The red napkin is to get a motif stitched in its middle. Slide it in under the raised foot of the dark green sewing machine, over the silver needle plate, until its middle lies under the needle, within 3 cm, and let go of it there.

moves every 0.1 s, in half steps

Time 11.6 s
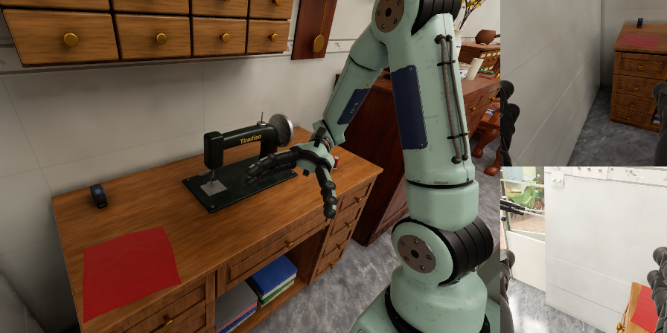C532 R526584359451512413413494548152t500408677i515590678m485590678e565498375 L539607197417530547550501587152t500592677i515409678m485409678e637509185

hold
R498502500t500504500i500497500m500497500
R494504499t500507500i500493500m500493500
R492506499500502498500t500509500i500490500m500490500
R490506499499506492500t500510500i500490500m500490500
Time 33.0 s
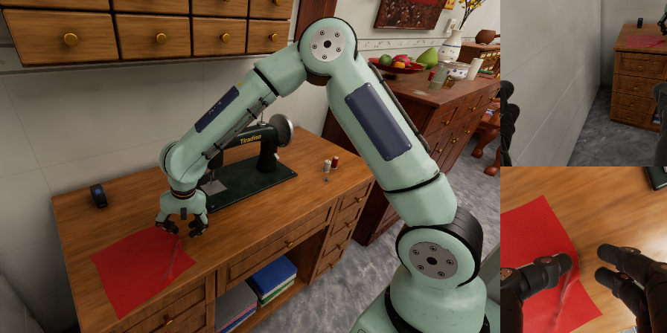C532 R461644383490598520597506522034t500471676i515527678m485527678e535519381 L539607197417531547550501587152t500592677i515409678m485409678e637509185

R491496460486510496500
R492498455487510494500
R490498450489510494500i500502500m500502500
R490500452489510494500
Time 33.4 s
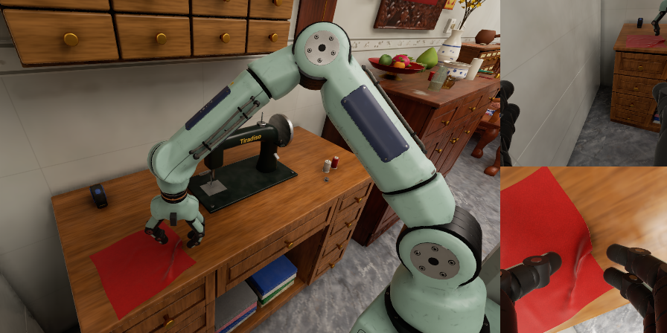C532 R459644373494599511599504514050t500463676i515535678m485535678e533521381 L539607197417531547550501587152t500592677i515409678m485409678e637509185

R492502457489510494500t500501501i500499500m500499500
R493504465489510494500
R494506471488508496500t500501500
R495508479488508496500
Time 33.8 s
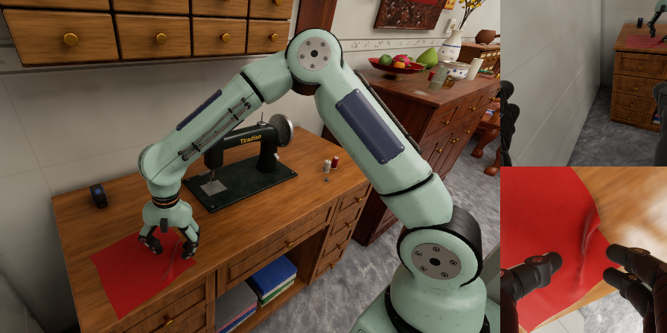C532 R458645365498600503600501507048t500464677i515535678m485535678e530524381 L539607197417531547550501587152t500592677i515409678m485409678e637509185

R498508488490508497500
hold
R500502498
R500500500
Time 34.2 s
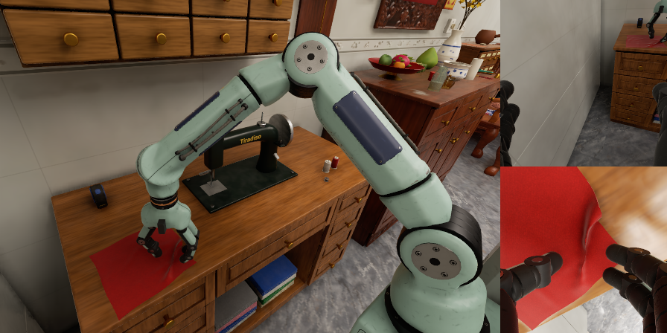C532 R458646364500600500600500504048t500464677i515535678m485535678e529525382 L539607197417531547550501587152t500592677i515409678m485409678e637509185

hold
hold
hold
R500502500
R500506500
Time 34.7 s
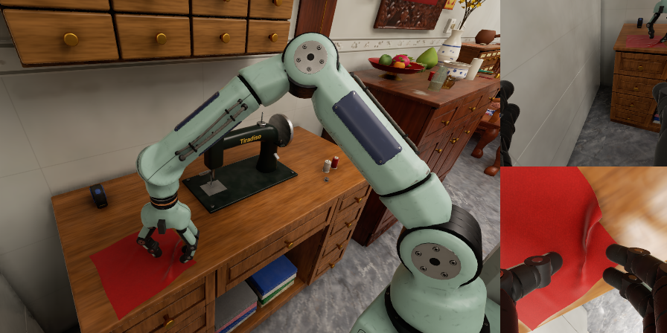C532 R457646364500600500600500504048t500464677i515535678m485535678e529525382 L539607197417531547550501587152t500592677i515409678m485409678e637509185

R498510502
R498512502500502500500
R498512500
R500510500
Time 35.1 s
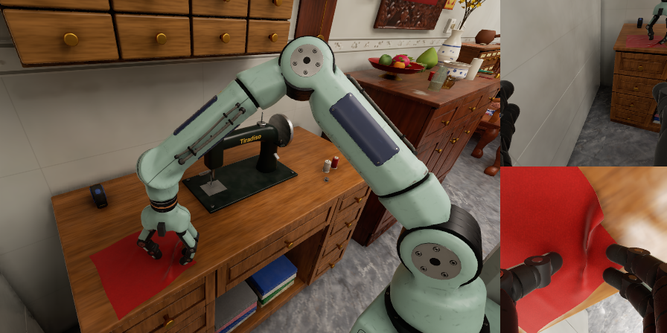C532 R457649364500600500600500503048t500464677i515535678m485535678e527527382 L539607197417531547550501587152t500592677i515409678m485409678e637509185

R500510500500502500500
R500510500
R498510500
R500510500
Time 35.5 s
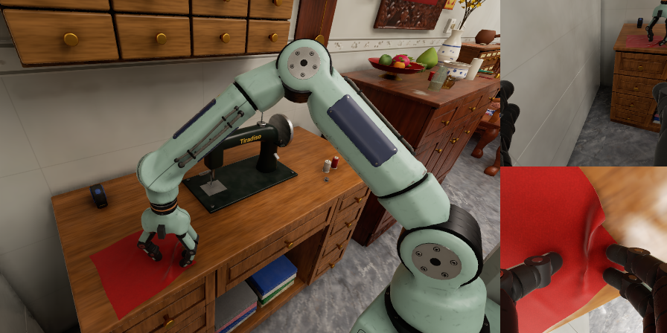C532 R457651364500600500600500503048t500464677i515535678m485535678e526528382 L539607197417531547550501587152t500592677i515409678m485409678e637509185

R500510500
R502512500
R500500500
hold
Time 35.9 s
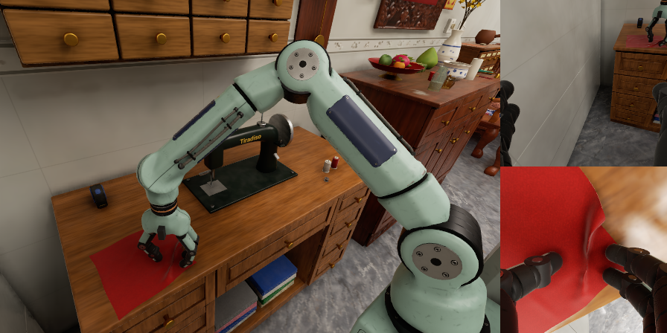C532 R457651364500600500600500503048t500464677i515534678m485534678e526529382 L539607197417531547550501587152t500592677i515409678m485409678e637509185

hold
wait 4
R502502500
R502506500
R500506500
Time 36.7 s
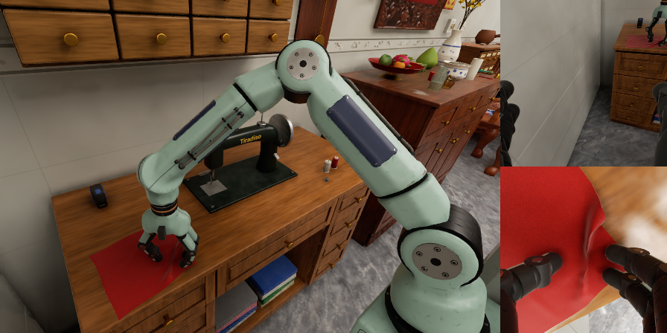C532 R457651364500600500600500503047t500464677i515534678m485534678e526529382 L539607197417530547550501587152t500592677i515409678m485409678e637509185

R500506500t500502500i500499500m500498500
R500508500t500503500i500498500
Rt500509498i500493499m500492499
Rt500515496i500488498m500487497
Rt500518495i500486497m500484497
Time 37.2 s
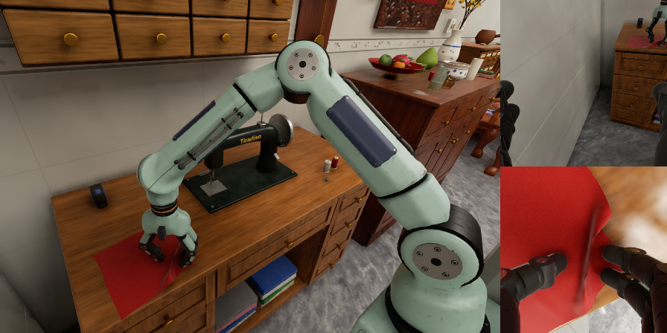C532 R457652364500600500600500503032t500473675i515528677m485528677e526529382 L539607197417530547550501587152t500592677i515409678m485409678e637509185

Rt500516495i500486497m500486497
R500504500t500508499i500492499m500492499
R500504500t500486505i500511504m500512503
R500500500i500517505m500517505
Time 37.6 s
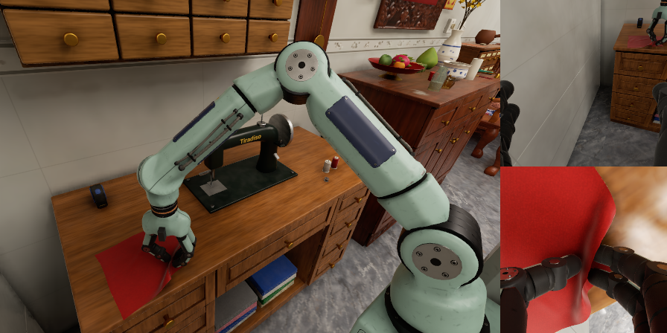C532 R457652364500600500600500503011t500484673i515517675m485517675e526529382 L539607197417531547550501587152t500592677i515409678m485409678e637509185

Rt500485504i500518505m500518504
Rt500491502i500514503m500512503
Rt500494501m500510502
Ri500509502m500507502
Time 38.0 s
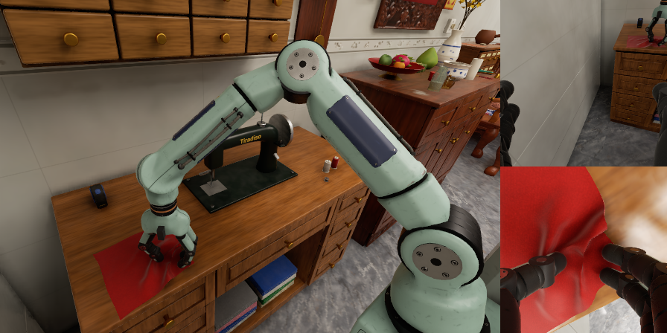C532 R457651364500600500600500503039t500469677i515530678m485531678e526529382 L539607197417530547550501587152t500592677i515409678m485409678e637509185

Rt500500501i500506502
Rt500502500m500504501
Rt500503500i500504502
Ri500503501m500502500
R504508501t500502499i500502501
R502506500i500502501m500501500
Ri500501501m500499500
hold
Ri500501501m500498500
Ri500500501m500497500
Rm500497500
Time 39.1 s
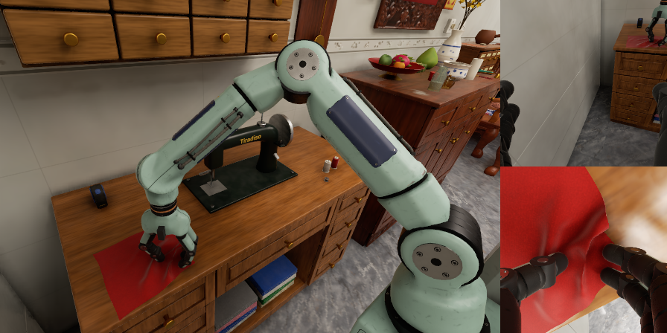C532 R457651364500600500600500503037t500471676i515531679m485530679e526529382 L539607197417530547550501587152t500592677i515409678m485409678e637509185

Rm500497500
R500506502i500500501
Ri500499500
hold
hold
Ri500499500
R500506500
Ri500498500
Rm500500499
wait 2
Rt500499501
Rm500500501
hold
Ri500499501
hold
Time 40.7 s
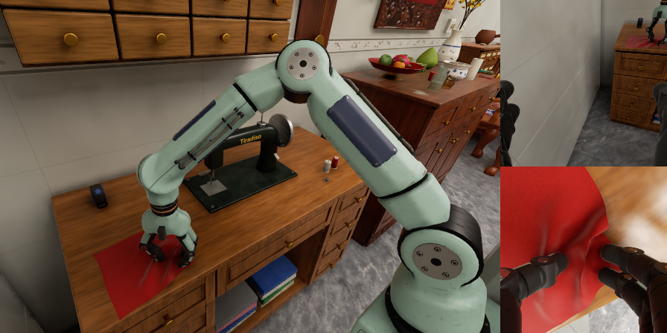C532 R457651364500600500600500503034t500471677i515528678m485528678e526529382 L539607197417530547550501587152t500592677i515409678m485409678e637509185

Rt500503500i500497500m500497500
Rt500503499
Rt500511497i500491498m500491498
Rt500518494i500486496m500486496
Rt500522491i500482494m500482494
Rt500516494m500486496
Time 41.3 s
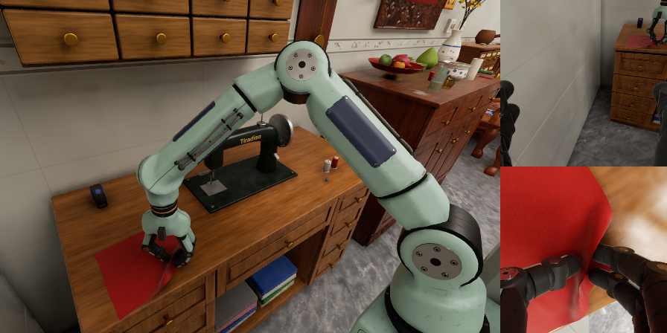C532 R457652364500600500600500503002t500489671i515514674m485514674e526529382 L539607197417531547550501587152t500592677i515409678m485409678e637509185

R500502500t500506499i500494499m500493499
R500504500t500498503i500500502m500500501
R500504500t500495504i500502503m500502502
R500506500t500494504i500503502m500503502
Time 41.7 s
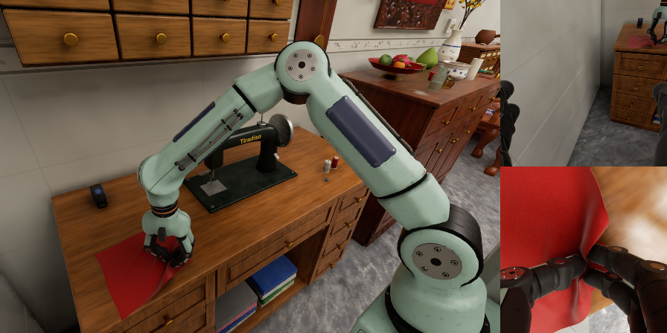C532 R457652364500600500600500503000t500491672i515510675m485510675e526529382 L539607197417530547550501587152t500592677i515409678m485409678e637509185

Rt500495503i500503502
Rt500495503i500504502m500504502
hold
Rt500493503i500505502m500505503
Rt500491503i500506502m500507502
R502508500t500491503i500507502m500507502
R502508500t500491503i500507502m500507502
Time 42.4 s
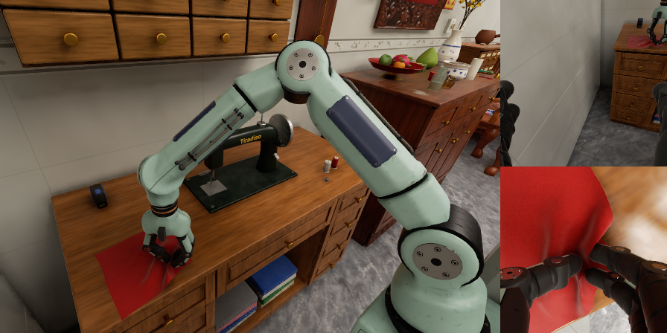C532 R457652364500600500600500503005t500486674i515514676m485514676e526529382 L539607197417530547550501587152t500592677i515409678m485409678e637509185

Rt500491503i500506502m500507503
R500506502t500497503i500501502m500502502
Rt500501500i500499500m500500501
Rt500510496i500492497m500493497
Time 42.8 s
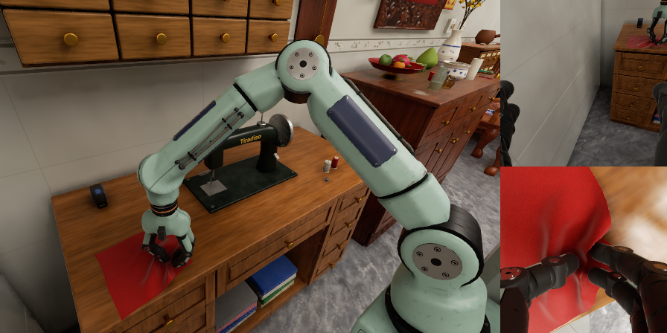C532 R457651364500600500600500503010t500484676i515517678m485516677e526529382 L539607197417530547550501587152t500592677i515409678m485409678e637509185

Rt500516493i500487495m500488495
Rt500518491i500485494m500486494
Rt500514493i500488495m500488495
R500502498t500513494i500489496m500489496
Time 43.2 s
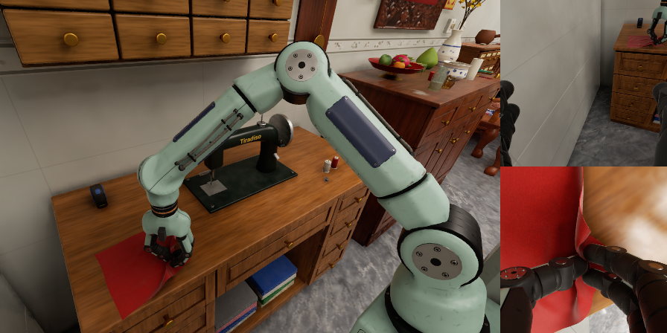C532 R457652364500600500600500503000t500493672i515508675m485509675e526529382 L539607197417531547550501587152t500592677i515409678m485409678e637509185

R500504500
Rt500512495i500490497m500490497
R500506500t500511495i500491497
Rt500515493i500487495m500487495
Rt500516491i500486494m500486494
Rt500517491
hold
R500506500
Rm500485494
hold
hold
Ri500486494
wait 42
Ri500486494
hold
hold
hold
hold
hold
hold
hold
R502506502
R500500512506494501500
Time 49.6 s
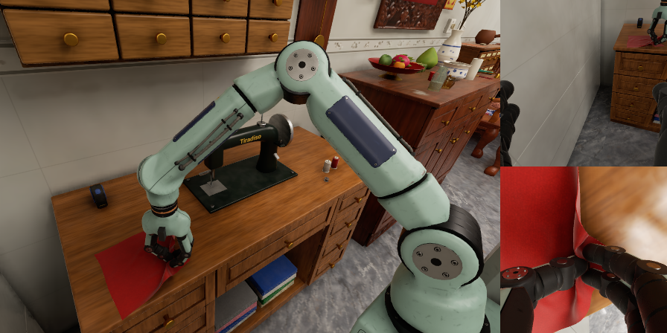C532 R457652364500600500600500503000t500493673i515508675m485508675e526529382 L539607197417530547550501587152t500592677i515409678m485409678e637509185

R501494526512488504500
R501488540513484506500
R502482549515482508500t500518491
R503480555517480508500
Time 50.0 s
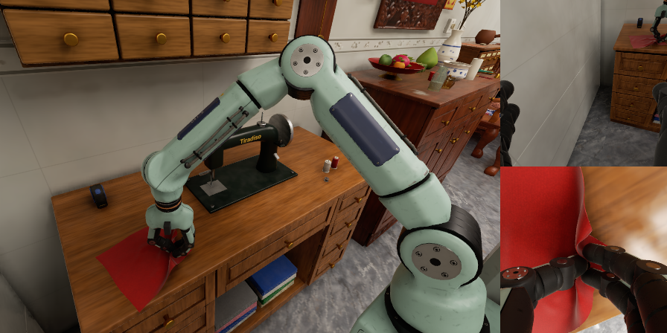C532 R457650372496599509599503514000t500493673i515508676m485508676e528526382 L539607197417531547550501587152t500592677i515409678m485409678e637509185

R505484555517480506500i500485493m500485493
R507486557517480506500t500518490
R509488558519480509500
R509488558519478509500
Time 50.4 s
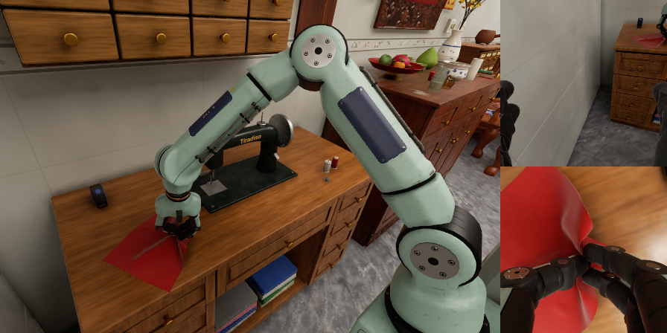C532 R458647385488597521596506529000t500494673i515508676m485508676e533521382 L539607197417531547550501587152t500592677i515409678m485409678e637509185

R513490558519478509500
R516492561521478509500
R519494557521478509500
R519494555521478509500
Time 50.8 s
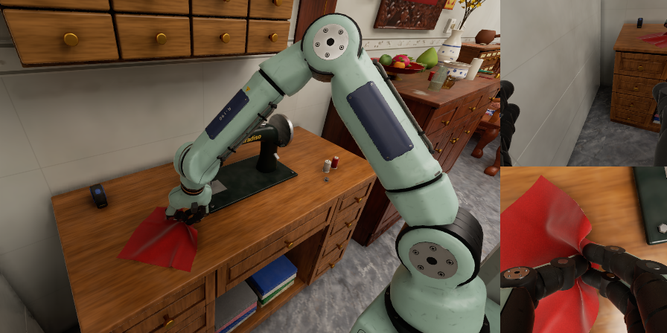C532 R461645398478592532589506545000t500494673i515508676m485508676e538516381 L539607197417531547550501587152t500592677i515409678m485409678e637509185

R523498553519478507500e522486505
R527500552519480507500e523488507
R530500548517480508500e523492511
R531500542517480508500e524492513
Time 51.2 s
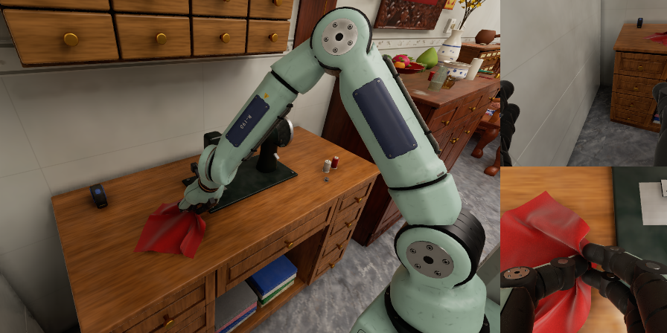C532 R466645409468586540581503559000t500494673i515508676m485508676e542514382 L539607197417531547550501587152t500592677i515409678m485409678e637509185

R535502541517482508500
R537506537515482506500
R542506534515482506500
R543506528515482506500
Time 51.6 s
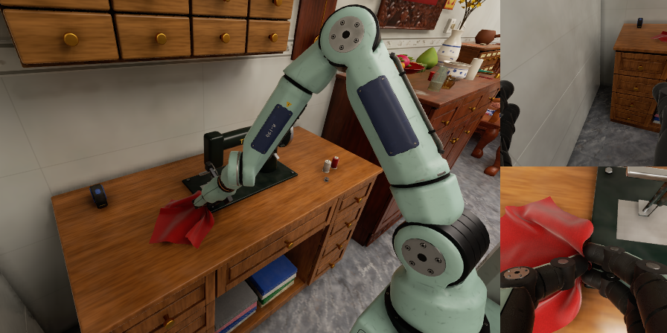C532 R474645417458579544572499569000t500494673i515508676m485508676e547513385 L539607197417531547550501587152t500592677i515409678m485409678e637509185

R538506519515484506500
R523504507515488510500t500515492i500487494m500488494
R509504495516492516500t500506497i500494498m500495498
R503502490518494518500t500492502i500506501m500505501
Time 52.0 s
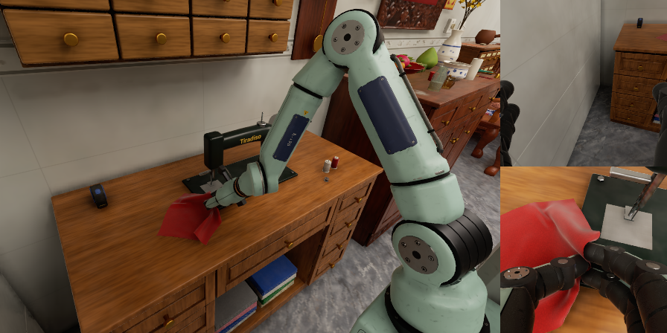C532 R479646419448571548566496575000t500494673i515508676m485508676e550515390 L539607197417530547550501587152t500592677i515409678m485409678e637509185

R505500493519494521500t500489503i500508502m500508502
R507500495519494521500t500488503i500509502m500509502
R508502497517496520500t500494502i500505502m500505502e494554548
R508502497517496522500t500496501i500504501m500504501
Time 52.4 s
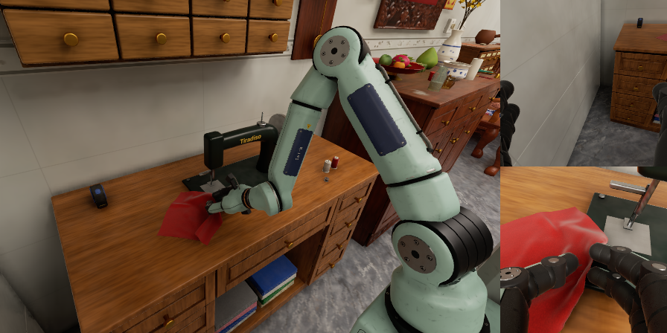C532 R480646418437556554563496577011t500482676i515516678m485516678e548523398 L539607197417531547550501587152t500592677i515409678m485409678e637509185

R508502499519496523500t500494500i500506500m500506500
R506502499516496516500t500491500i500509500m500509500
Rt500490500i500511500m500511500
R502500500t500490500i500510500m500510500
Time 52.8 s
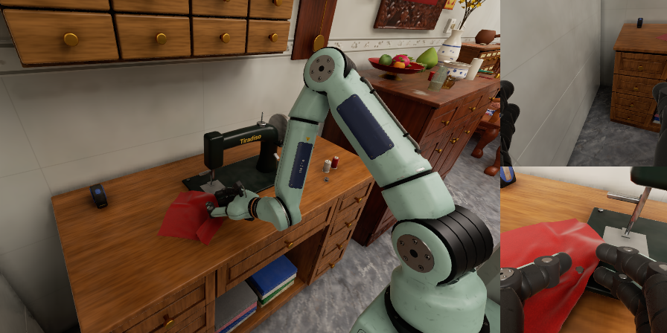C532 R481646417430543557562495579026t500475677i515523678m485523678e547533406 L539607197417531547550501587152t500592677i515409678m485409678e637509185

hold
hold
Rt500499500
hold
hold
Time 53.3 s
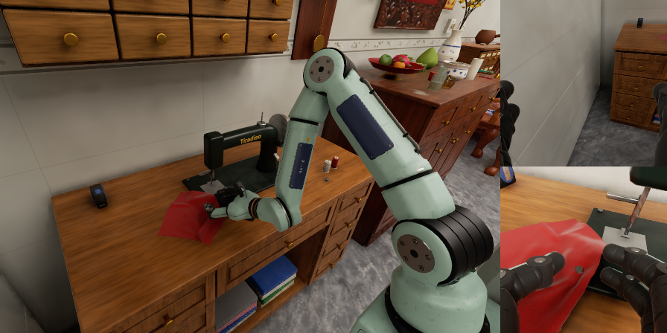C532 R481646417430543557562495579042t500467677i515531678m485531678e547533406 L539607197417531547550501587152t500592677i515409678m485409678e637509185

R499492504t500503500i500497500m500497500
R499484506t500505500i500495500m500495500
R495482505t500505500i500495500m500495500
R489484505t500501500i500499500m500499500
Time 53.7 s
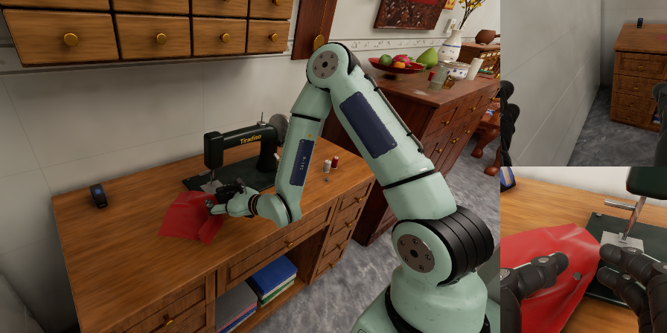C532 R481643418430543557562495579033t500472677i515527678m485527678e548530404 L539607197417530547550501587152t500592677i515409678m485409678e637509185

R483488504t500506499i500495499m500496499
R481492504t500501500i500498500m500498500
R479496503t500503499i500497499m500497499
R479498505t500507498i500494499m500494499
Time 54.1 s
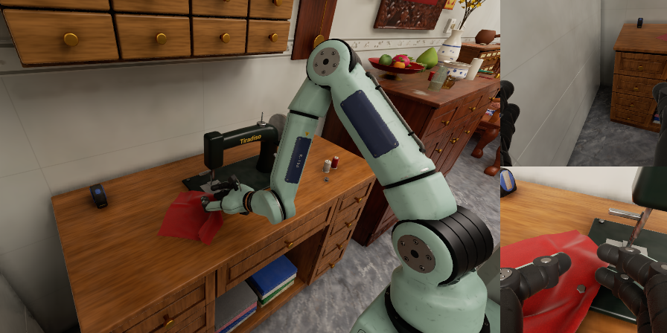C532 R476641419430543557562495579027t500475676i515524678m485524677e547528402 L539607197417531547550501587152t500592677i515409678m485409678e637509185

R481502504t500500501i500500501m500500501
R483506504t500498501i500502501
R484510502m500503501
R486514502500500502500m500501500
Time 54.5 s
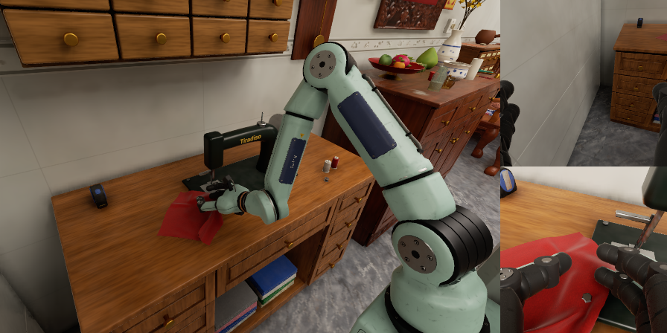C532 R473642420430543558562495579027t500475676i515524678m485524678e546530402 L539607197417531547550501587152t500592677i515409678m485409678e637509185

R490518501
R494518499
R496510499
hold
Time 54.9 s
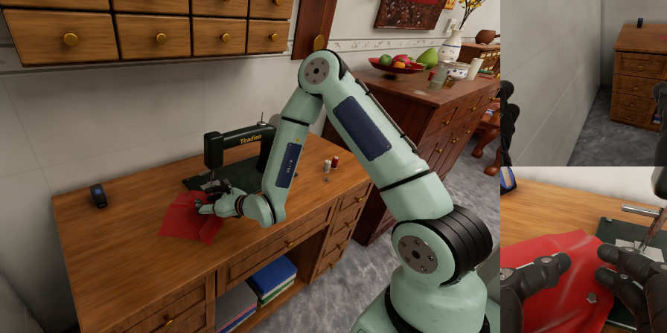C532 R471646420430542558562495578028t500474676i515524678m485524678e544534404 L539607197417531547550501587152t500592677i515409678m485409678e637509185

R500500500
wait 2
R500504500
R500506498
R500506498
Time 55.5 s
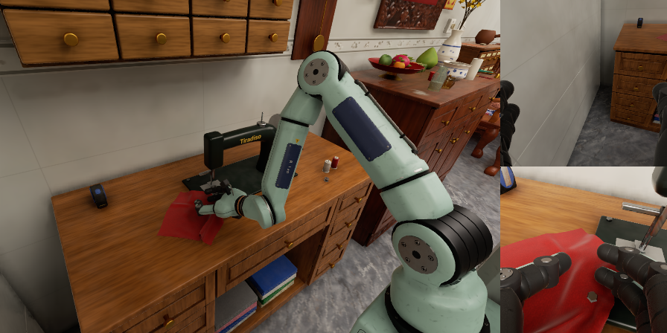C532 R471646420430542558562496579028t500474676i515524678m485524678e544535405 L539607197417531547550501587152t500592677i515409678m485409678e637509185

R502504500
R506504503
R509504505
R511502506m500501500
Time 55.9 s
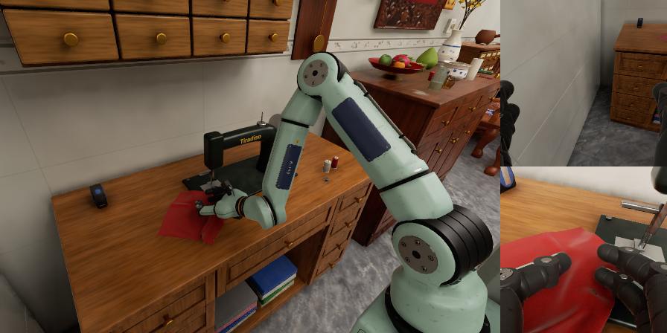C532 R472647420430542558562495579027t500474676i515524678m485524678e544536405 L539607197417531547550501587152t500592677i515409678m485409678e637509185

R513502506
R513504506
R513502506
R513502506
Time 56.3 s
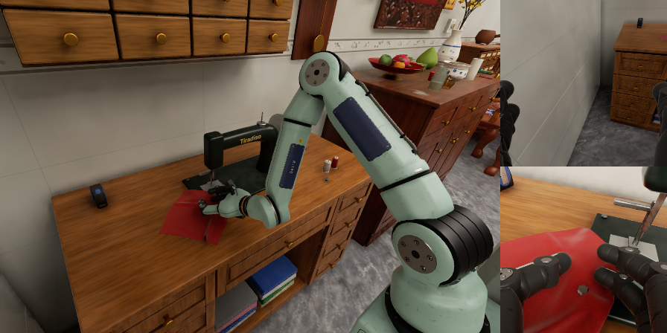C532 R475647421430542558562495579027t500474676i515524678m485523678e545535406 L539607197417531547550501587152t500592677i515409678m485409678e637509185

R513504506m500502501
R513502506
R513502506m500503501
R513504506
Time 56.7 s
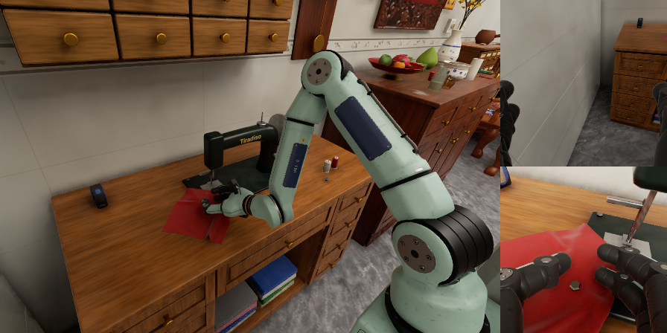C532 R477647422430542558562495579028t500474676i515525678m485524678e547534406 L539607197417531547550501587152t500592677i515409678m485409678e637509185

R513504506
R515502506
R513504506
R513504506
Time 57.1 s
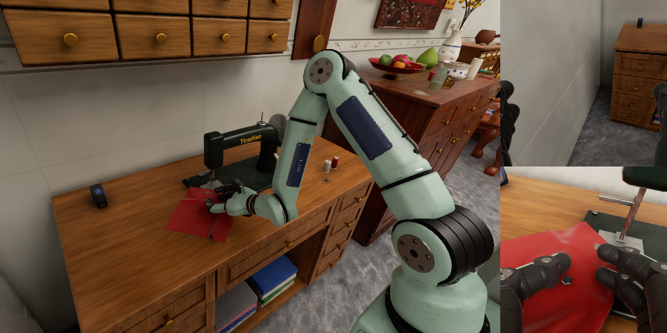C532 R480647423430542558562495579028t500474676i515525678m485525678e548534407 L539607197417530547550501587152t500592677i515409678m485409678e637509185

R513504506
R515504506
R513502506
R513502506m500501500
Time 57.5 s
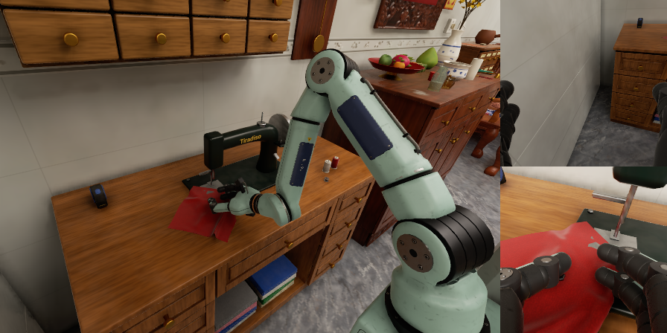C532 R482647424430542558562495579028t500474676i515525678m485525678e549534407 L539607197417530547550501587152t500592677i515409678m485409678e637509185

R513504506
R513504506
R513502506
R513502506
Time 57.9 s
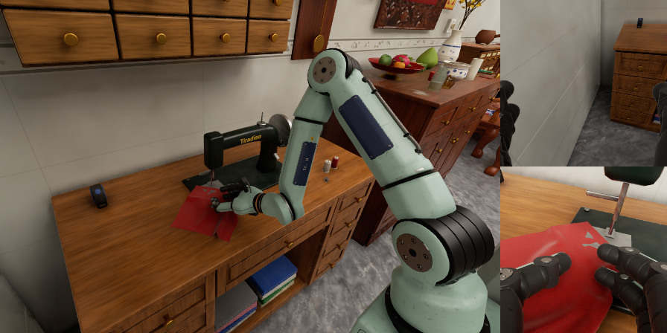C532 R485647425430542558562495579028t500474676i515525678m485524678e551533408 L539607197417530547550501587152t500592677i515409678m485409678e637509185

R513502506
Rm500502501
hold
hold
hold
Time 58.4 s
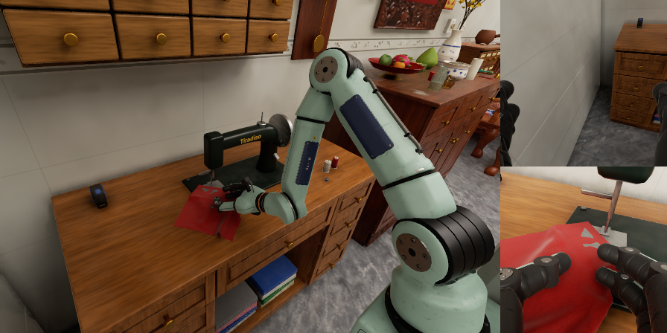C532 R486647426430542558562495579028t500474676i515525678m485525678e551533408 L539607197417530547550501587152t500592677i515409678m485409678e637509185

R503504504
R508504513500502500500
R512504520500504500500
R511504522500504500500
